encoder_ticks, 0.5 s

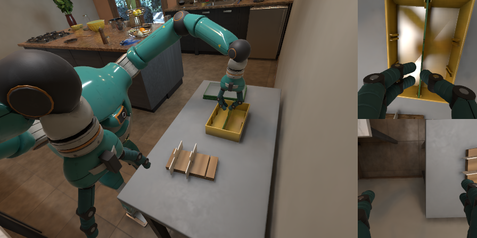R joints 152 82 -102 95 -59 100 133, 476 -274 248, 0 0 -100, 0 100 0, 126, tips 0 -75 146, 12 74 147, -12 74 147. L joints 142 61 -121 78 -52 81 31, 570 240 104, -10 0 -100, 100 -1 -10, 5, tips 0 12 145, 12 -10 147, -12 -10 146. Torso joints 394. Base. Camera 683 -350 552, -40 65 -64, 89 43 -13
3779,2976,891,3132,1375,3191,3564,126,0,-75,146,12,74,147,-12,74,147,3668,2746,669,2935,1454,2964,2398,5,0,12,145,12,-10,147,-12,-10,146,394,0,0,2048

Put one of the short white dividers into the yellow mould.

3793,2974,871,3132,1380,3185,3560,126,0,-75,146,12,74,147,-12,74,147,3719,2634,690,2986,1517,2936,2573,30,0,24,145,12,-23,147,-12,-23,147,394,0,0,2048
